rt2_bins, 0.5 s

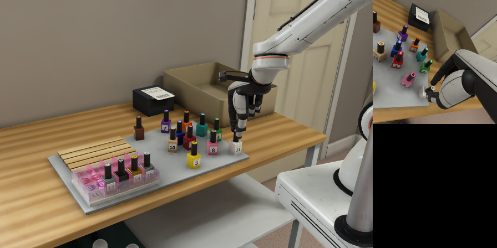R 417 169 91, -1 1 -100, 98 -22 -1, 7, tips 22 45 177, 23 86 179, 8 61 105, -14 57 94, -30 56 84. Camera -487 717 593, 83 -35 -43, -37 -93 4

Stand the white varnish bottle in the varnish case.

0 128 128 127 128 128 128 255 128 132 127 128 123 126 128 128 127 128 128 127 128 128 128
